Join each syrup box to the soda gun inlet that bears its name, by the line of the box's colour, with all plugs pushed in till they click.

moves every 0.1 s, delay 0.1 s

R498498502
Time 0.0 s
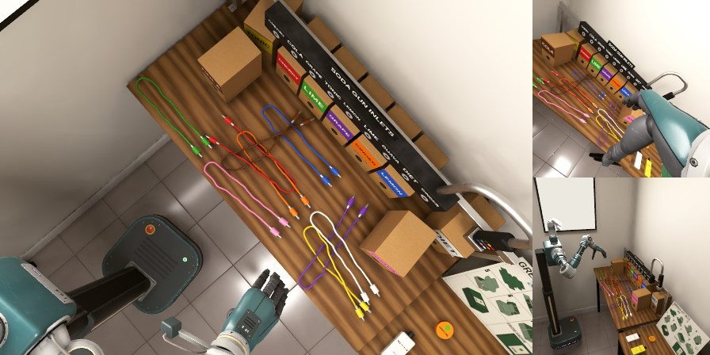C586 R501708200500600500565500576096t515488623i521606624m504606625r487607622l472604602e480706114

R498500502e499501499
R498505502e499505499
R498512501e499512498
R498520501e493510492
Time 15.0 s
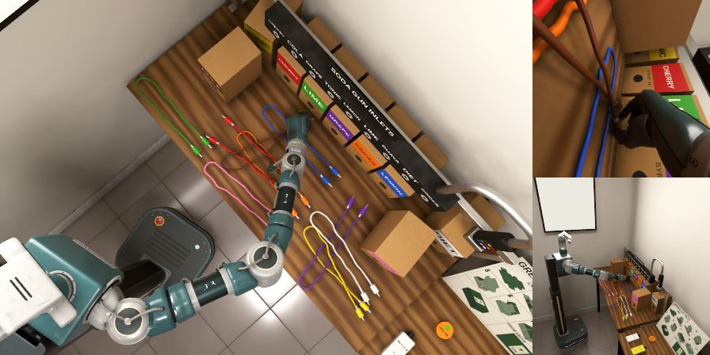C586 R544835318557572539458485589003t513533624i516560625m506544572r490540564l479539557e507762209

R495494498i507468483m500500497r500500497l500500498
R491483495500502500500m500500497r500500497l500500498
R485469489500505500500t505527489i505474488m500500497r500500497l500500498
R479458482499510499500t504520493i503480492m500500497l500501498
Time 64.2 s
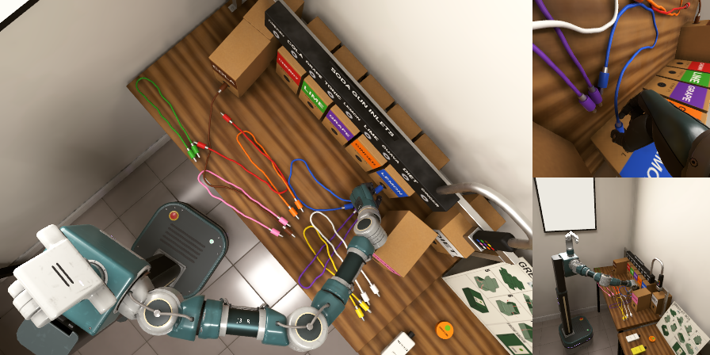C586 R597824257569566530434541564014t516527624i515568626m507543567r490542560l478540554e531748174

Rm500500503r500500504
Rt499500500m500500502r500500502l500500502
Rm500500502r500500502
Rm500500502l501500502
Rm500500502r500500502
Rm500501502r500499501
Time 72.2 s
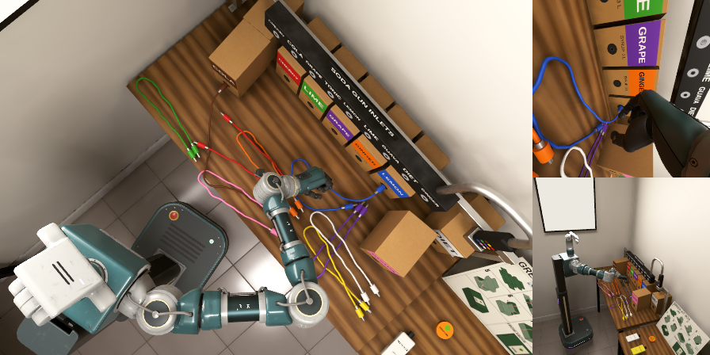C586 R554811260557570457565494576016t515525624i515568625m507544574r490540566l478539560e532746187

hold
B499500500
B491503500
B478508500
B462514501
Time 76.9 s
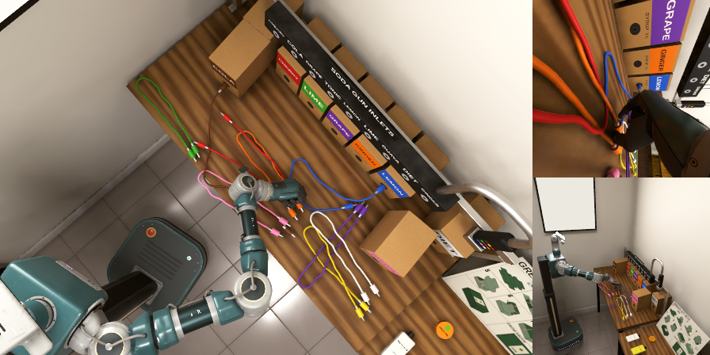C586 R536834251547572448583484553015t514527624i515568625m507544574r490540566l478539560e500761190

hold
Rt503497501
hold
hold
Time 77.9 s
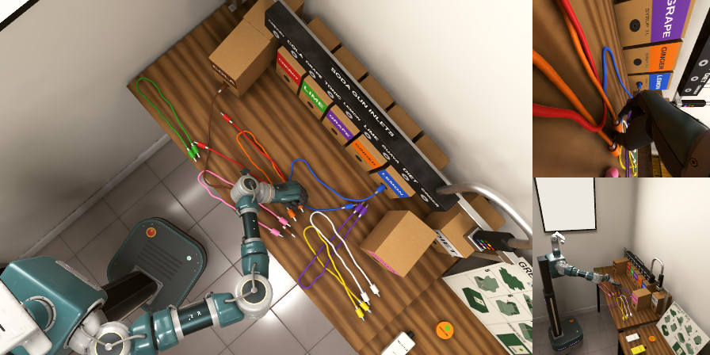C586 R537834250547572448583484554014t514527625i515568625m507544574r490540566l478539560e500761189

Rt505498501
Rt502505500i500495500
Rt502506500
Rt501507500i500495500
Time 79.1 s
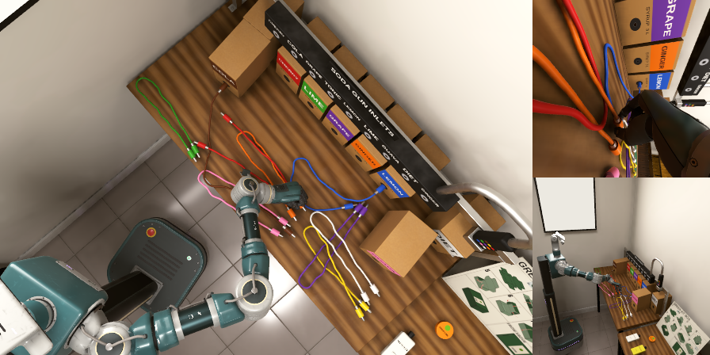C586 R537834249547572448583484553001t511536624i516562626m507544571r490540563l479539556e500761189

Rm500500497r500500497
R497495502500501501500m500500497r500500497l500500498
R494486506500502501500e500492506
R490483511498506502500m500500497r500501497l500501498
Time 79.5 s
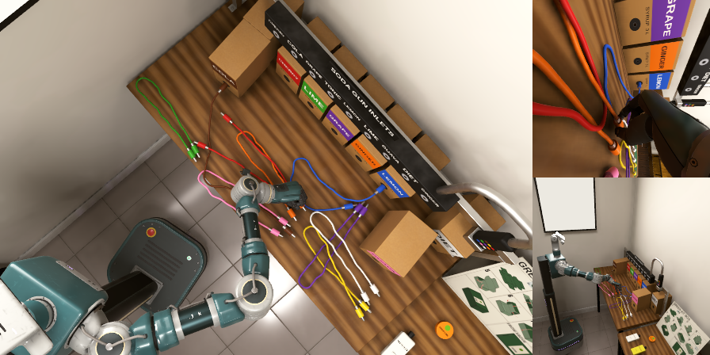C586 R537833250546572448584485552001t510537624i516562626m507544567r491540559l479539554e500760190

R487485514496511504500t508529487i505470487m500500497
R482491518494514506500t507521492i503478492m500500497r499501498l500501498
R478494522494515506500t507518494i503481494m500500497r499501498
R473500526495514506500i503481493m500501498l500501499
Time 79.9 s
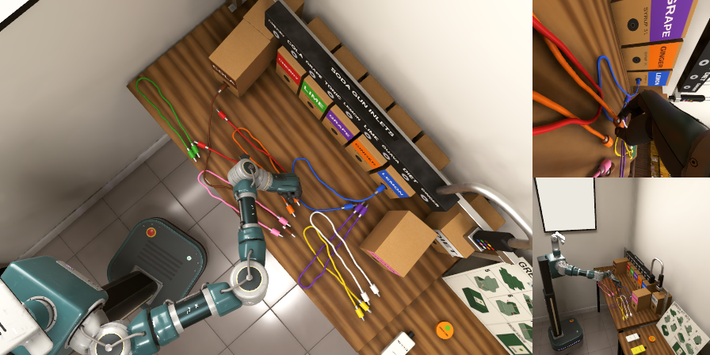C586 R531829256533571438591493540002t511536624i516562626m507544564r490541557l479540552e497759198

R472506528496512505500t505519494r500502499
R478512522498507503500
R488516511499503501500
R496513502
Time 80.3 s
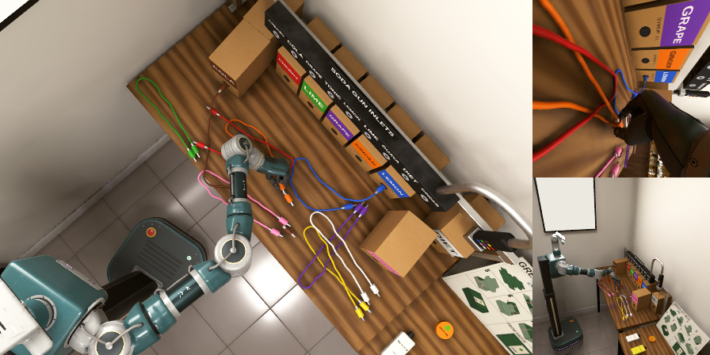C586 R522832265520569431596500527003t512535625i516562626m507545563r490543556l479541551e487764214

hold
R500503499t506522492i503479492l500501500
R500502500t508526490i504476491
Rt508530488i505473489
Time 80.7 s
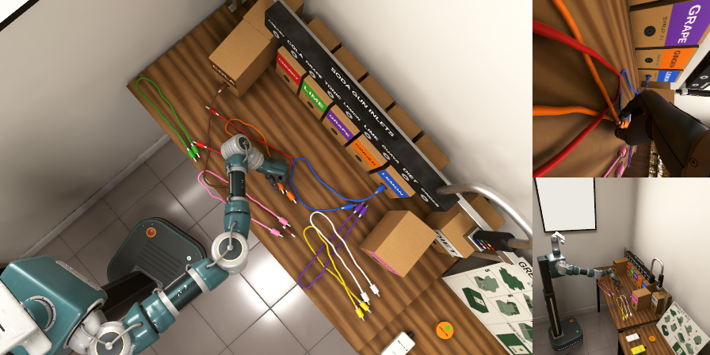C586 R521834265519569430596500526003t509534625i515560626m507545563r490543556l478542551e485766216

Rt509533485i506471486
Rt510537483i507467483
Rt511540481i507464481
hold
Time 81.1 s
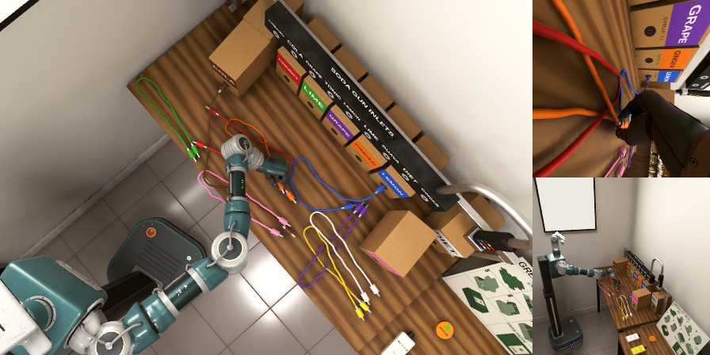C586 R522834265519569431596500526002t507535624i516560626m507545563r490543556l478542551e485766216

Rt512539481
hold
hold
hold
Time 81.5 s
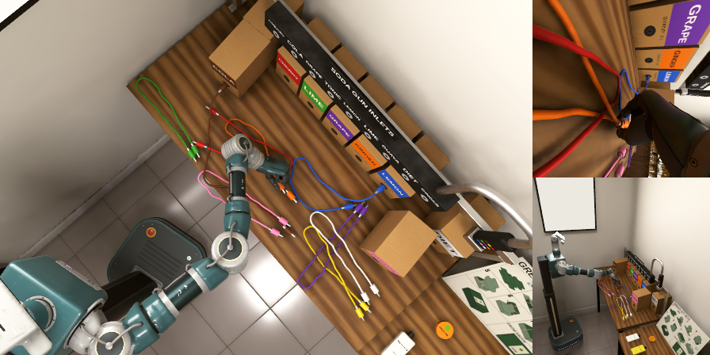C586 R522834265519569430596500526001t506536624i516560626m507545563r490543556l478542551e485766216

hold
Rt512529488i504473487m500500502r500500502l500499501
Rt510508497i501491496m500499503r500498506l501497503
Rt510491500i499507499m499499509r500498505l501498507
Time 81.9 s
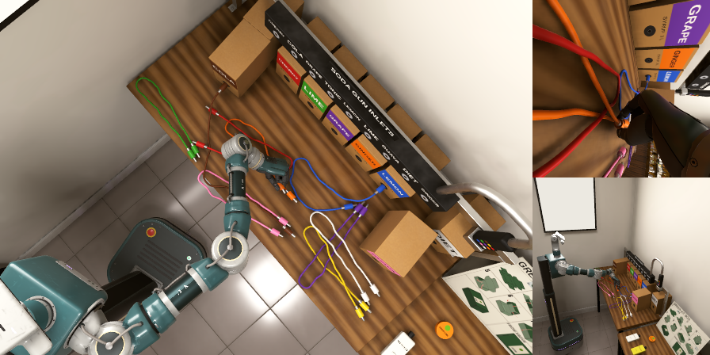C586 R522834265519569430596500526002t507535624i517560626m507545564r490542558l478541552e485766216

Rt509489500i498510500m500499505r500498507l500499504
Rt507490500i498511500m500500503l500500503
Rt502494500m500500502r500500504l500500502
hold
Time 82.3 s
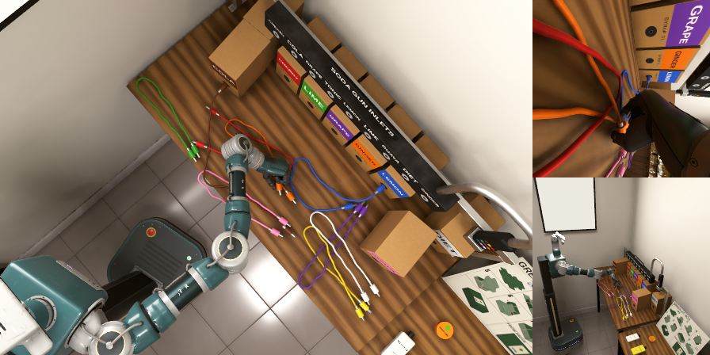C586 R522835266519569431596500527017t515525624i515570625m507544570r490540565l478539557e485766216

R498498499i500499500l500500502
R498490500m500500502e502493501
R498480502m500500502e503488502
R496471510t499500500e499485508
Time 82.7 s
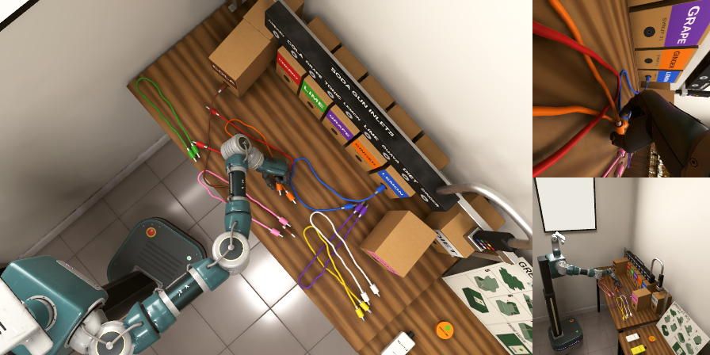C586 R521833266519570431596500527019t516523624i515570625m506544572r490540566l478539559e486765216

R493468517t499501500m500500502
R493472519
R494479515
R496489507
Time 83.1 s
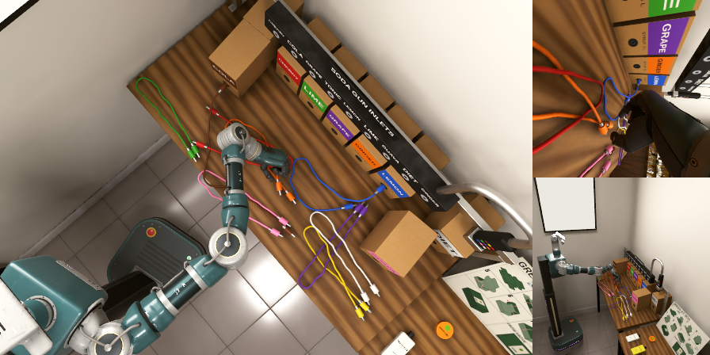C586 R520821273519569431596500527018t515524624i515570625m507543574r490541566l478539559e484759220

hold
hold
hold
hold
hold
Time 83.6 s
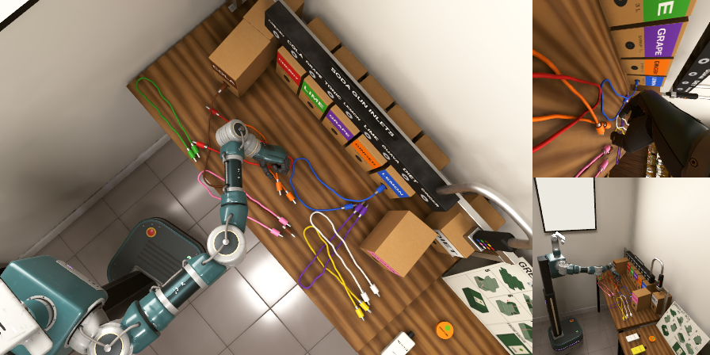C586 R519820273519569431596500527017t515524624i515570625m507544574r490541566l478539559e484758221

Rt512505501i500508501m499499504r500500501
Rt537523494i501532498m498509529r500499513l501498504
Rt550542479i507558485m496550550r496522546l497506528
Rt538557462i508556477m497595532r493573549l488539544
Rt505559455i509538476m500594501r492603514l477572527
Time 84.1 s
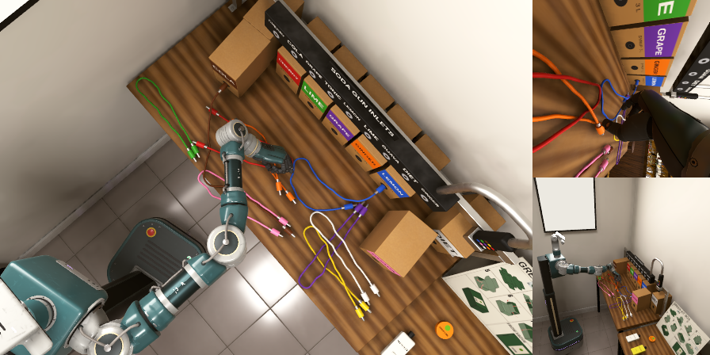C586 R519820273519569431596500527024t561553613i518615619m503570620r489547600l481541578e484758221

R499499500t490540469i507518484m502558480r496576490l484575497
Rt488521483i504508492m502518487
Rt494507495i502504496m501509491r500510491l500517487
R498498499t496502499m500506494r500507493l501505495
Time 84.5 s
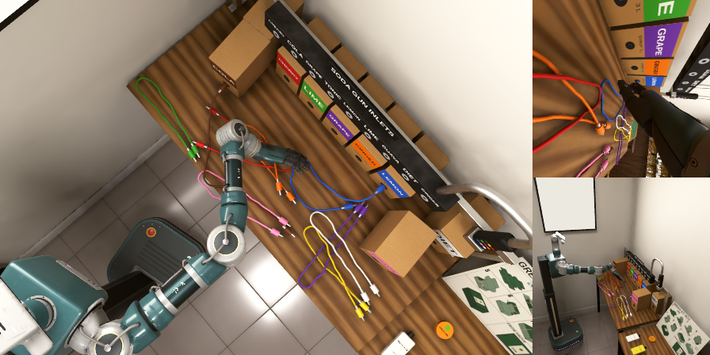C586 R519820273519569431596500527028t559602575i526642598m504647608r482638604l459618590e484758221

R498490499
R497480500499498500500
R493473502498493501500
R488473504496488503500
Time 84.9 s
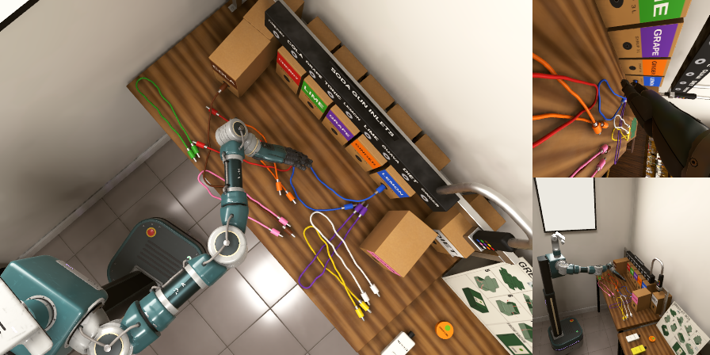C586 R519816273520569431596500528029t555604574i527643597m504653602r482645598l460622585e485757220

R486479506494484504500
R486486506493483503500
R485492506493483503500e502490500
R485492506493483502500
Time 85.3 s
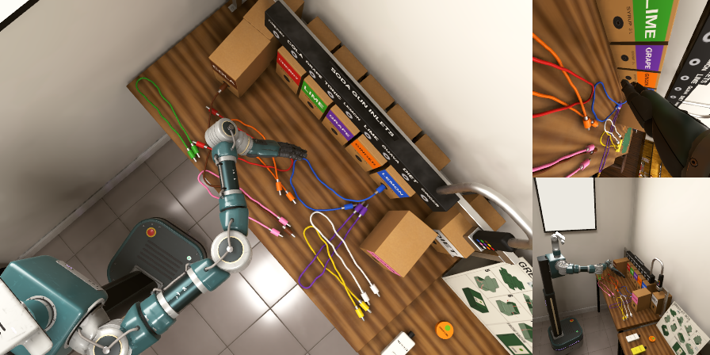C586 R515807276533565431587507549029t555604574i527643597m504653602r482645597l460622585e488750218

R485492506493483502500
R485493506494482502500
R486492506494483502500
R485492506493483501500
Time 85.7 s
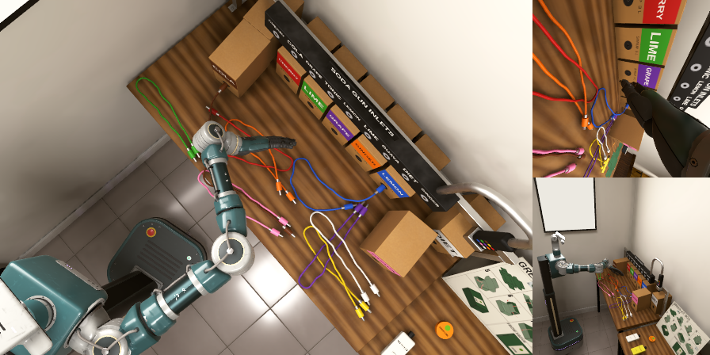C586 R510805279546560434574514565029t555604574i527643597m504653602r482645597l460622585e489748217

R485493506493483500500
R485493505493482500500
R485492505493482500500
R486492505493482499500e502489498
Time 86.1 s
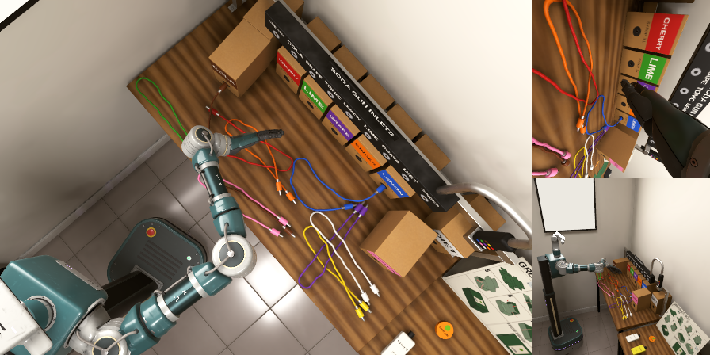C586 R505801282562554443554523581029t555604574i527643597m504653602r482645597l460622585e490744215

R486493505493482499500
R486493505493482498500
R486493505494483498500
R487493504495485498500
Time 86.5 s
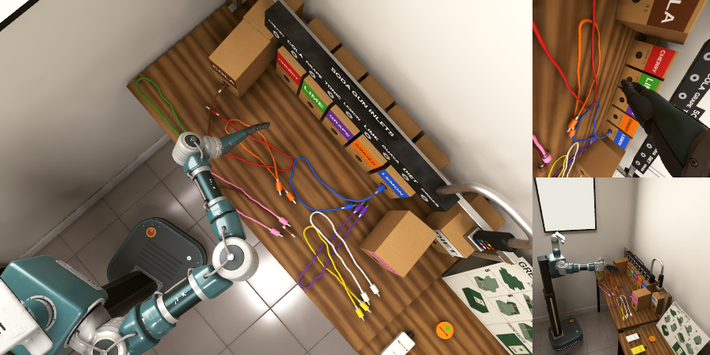C586 R501799284575549454535530589029t555604574i527643597m504653602r482645597l460622585e491741214

R489494503496488499500
R492496502497491499500
R496498501498495499500
R498499500
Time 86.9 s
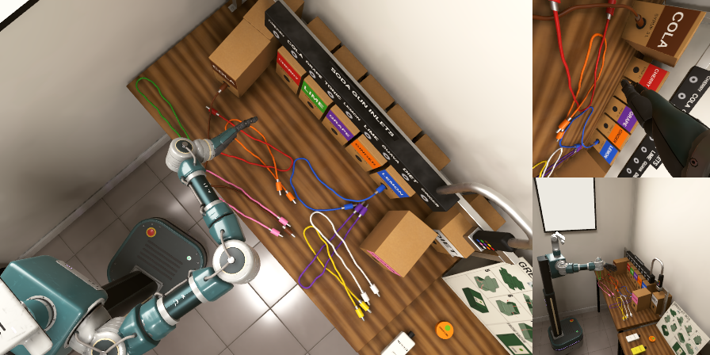C586 R497796286583545466519535592029t555604574i527643597m504653602r482645597l460622585e491739213

hold
hold
B503500500
B511501500
B523502500
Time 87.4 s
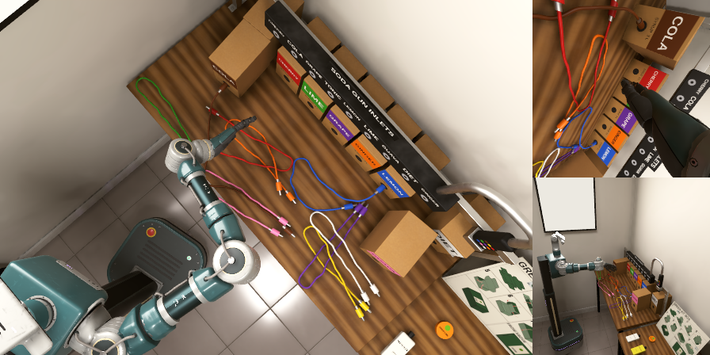C586 R497796287583544467518535592029t555604574i527643597m504653602r482645597l460622585e491738213

B533502500
B537502501
B531502501
B519502500
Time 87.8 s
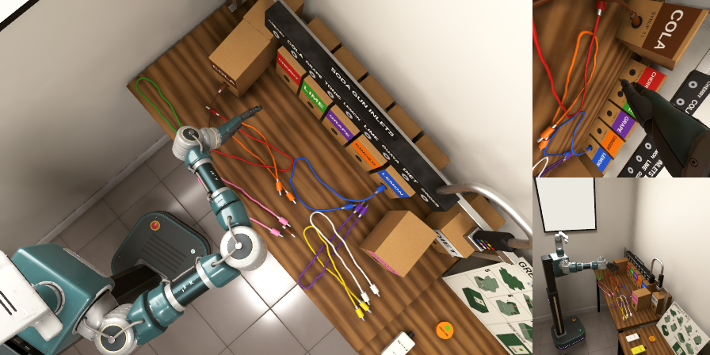C586 R504797299583544467518536592029t555604574i527643597m504653602r482645597l460622585e498739226

hold
hold
hold
hold
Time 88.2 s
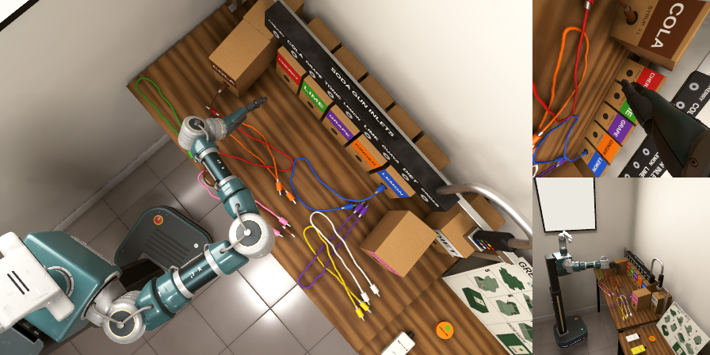C586 R505796301583544467518535592029t555604574i527643597m504653602r482645597l460622585e500738227

hold
hold
hold
hold
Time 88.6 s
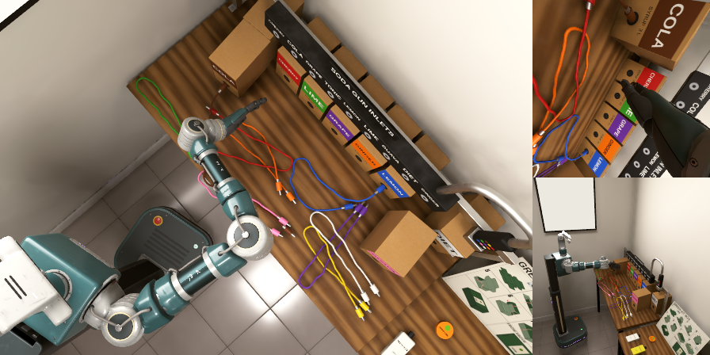C586 R505796301583544467518536592029t555604574i527643597m504653602r482645597l460622585e499739227

hold
hold
R502500506499497499500
R506500512498493499500
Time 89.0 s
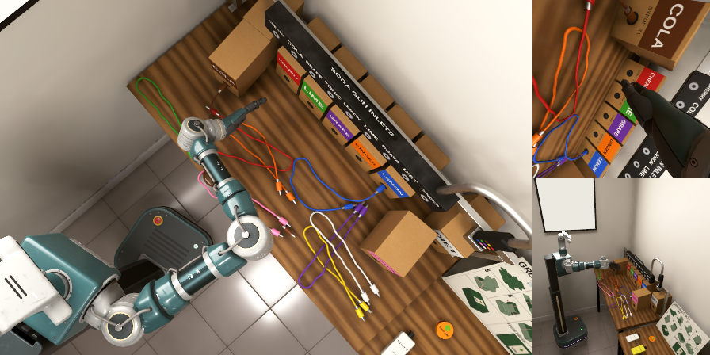C586 R505796301584544467518536592029t555604574i527643597m504653602r482645597l460622585e499738227

R511500520496489498500
R514499526496486498500
R515499528496485497500
R514499525496486497500
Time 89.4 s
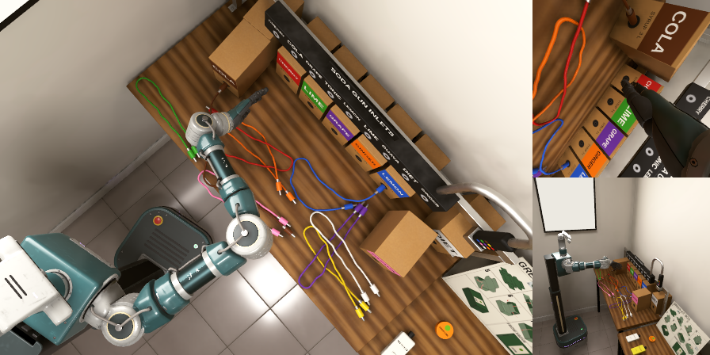C586 R511796312590540480502541591029t555604574i527643597m504653602r482645597l460622585e499739228

R511500519497489497500e498497502
R507499513498492498500e498498503
R502499507
hold
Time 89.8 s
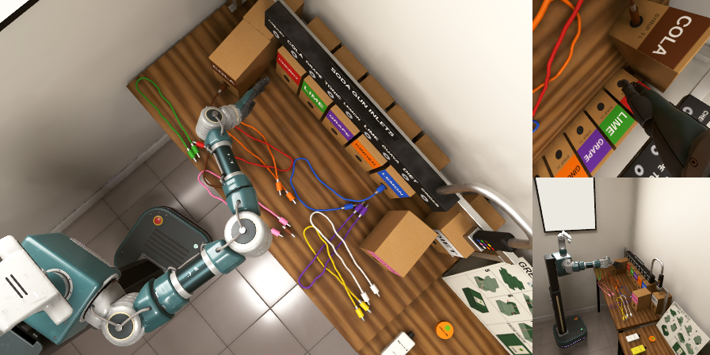C586 R515796318593536489493544589029t555604574i527643597m504653602r482645597l460622585e498738229

hold
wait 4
R499508506
R500518513
R499528519500499500500
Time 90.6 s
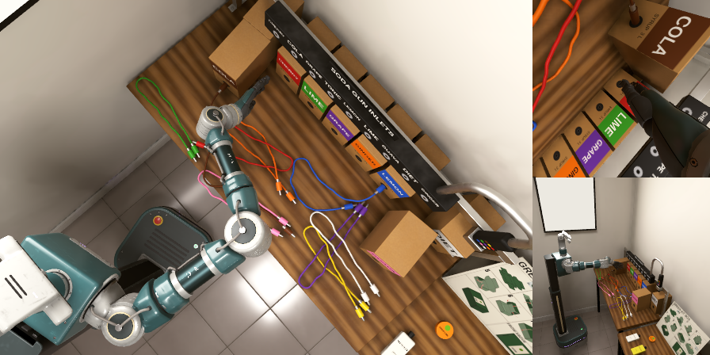C586 R515797319593537490493544590029t555604574i527643597m504653602r482645597l460622585e497739230

R499531522
R499533522
R499532522
R497529522
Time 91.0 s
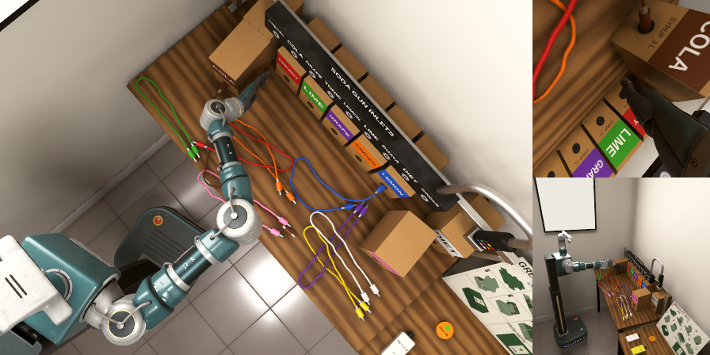C586 R516811328593537490492544589029t555604574i527643597m504653602r482645597l460622585e489750239

R494524521e475517519
R490514518500498500500
R488504516501497500500
R485500514501496500500
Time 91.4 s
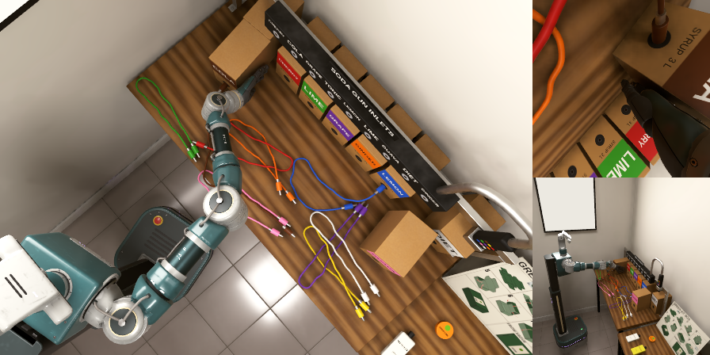C586 R514820336593536490492544589029t555604574i527643597m504651604r482645598l460622585e482755246

R480499517500495500500
R473499520500495500500m499503497
R465499524500495501500m499506493r499503496
R459499527500494501500m499507492r499504496
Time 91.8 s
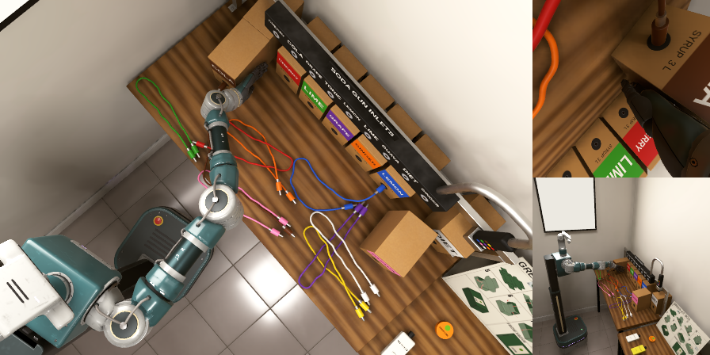C586 R513820337593536493490544589027t555604574i527643598m505649608r483641601l460622585e479756247

R454499528500493500500m499508490
R453499526500492500500i500502497r500505495
R455498522500492501500m500509488r500506492
R458498519500492501500r500505493e483507507
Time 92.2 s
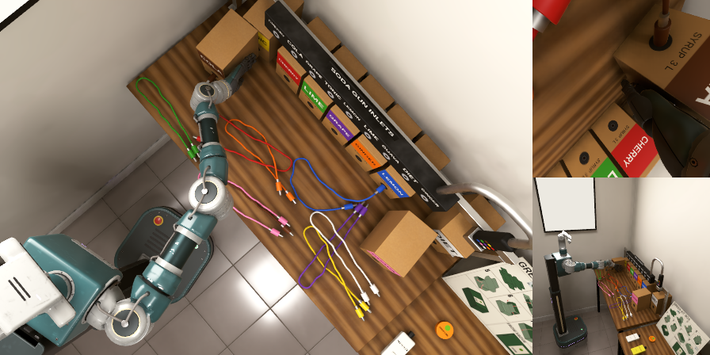C586 R502820347593536497486544589027t555604574i527642598m503648608r482644599l460622585e469758253

R458498519500492501500r500504495e481510507
R457498520500491501500m501511486r500504494e480512507
R458498519501491501500i500500501e482511506
R469499508501494502500m502512484e496509499
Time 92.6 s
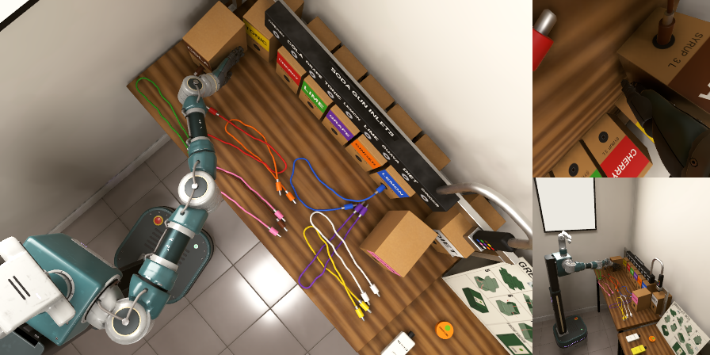C586 R494820352593536500483545588027t555604574i527644596m503648608r482643600l460622585e462763256

R483498495501497502500i500500501m502511486e513508492
R496494484500500501500m502512484r499505492e526506484
R502486478501501501500i500501499m502512485r499504493
R505473473i500501498m501510487r500502497
